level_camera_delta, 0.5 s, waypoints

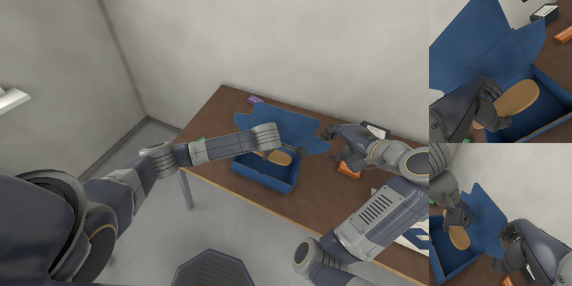R 345 424 316, -3 95 31, -8 -31 95, 48, tips 15 15 124, 21 78 125, 4 78 125, -12 79 122, -28 81 110. L 207 556 400, 2 100 4, -47 5 -88, 50, tips 15 -12 124, 21 -77 125, 4 -77 126, -12 -76 122, -28 -73 109. Base. Camera 1481, 0 79 62, 100 0 0

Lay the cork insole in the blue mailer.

R500500500500500500499t500501500i501500500m500500500r500500500l500500500 L518526499500498500485t500485498i500509499m500504499r500502500l500500500 B500500500
